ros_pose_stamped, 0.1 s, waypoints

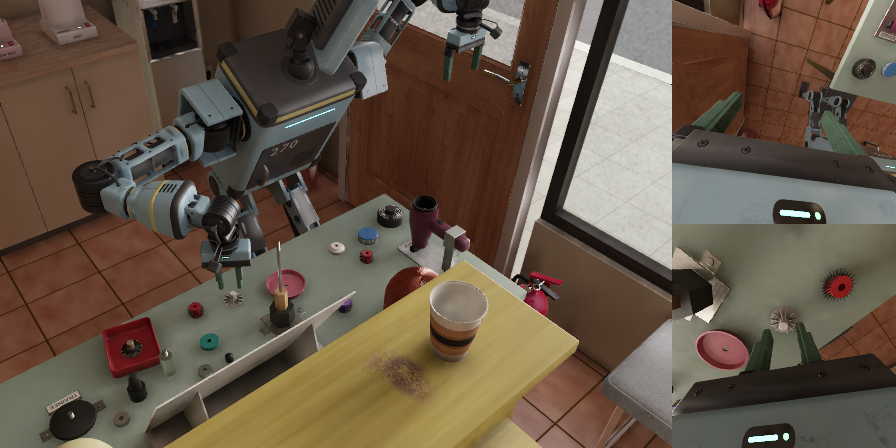R 383 -411 866, -1 1 -100, -56 -83 0, 33. L 327 425 1156, 0 0 -100, 0 -100 0, 110. Base. Camera 1335 -890 1900, -59 50 -63, 64 77 2
right_pose: {position: {x: 0.3830, y: -0.4113, z: 0.8663}, orientation: {x: -0.956, y: 0.292, z: 0.005, w: 0.002}}
right_gripper: {position: 0.0328}
left_pose: {position: {x: 0.3272, y: 0.4250, z: 1.1561}, orientation: {x: 1.000, y: 0.001, z: 0.000, w: 0.000}}
left_gripper: {position: 0.1100}
base: {forward: 0.0000, left: 0.0000, turn_left: 0.000}

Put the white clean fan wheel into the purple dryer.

right_pose: {position: {x: 0.3792, y: -0.4082, z: 0.8513}, orientation: {x: -0.957, y: 0.292, z: 0.001, w: 0.007}}
left_pose: {position: {x: 0.3271, y: 0.4250, z: 1.1561}, orientation: {x: 1.000, y: 0.001, z: 0.000, w: 0.000}}
base: {forward: 0.0000, left: 0.0004, turn_left: 0.001}
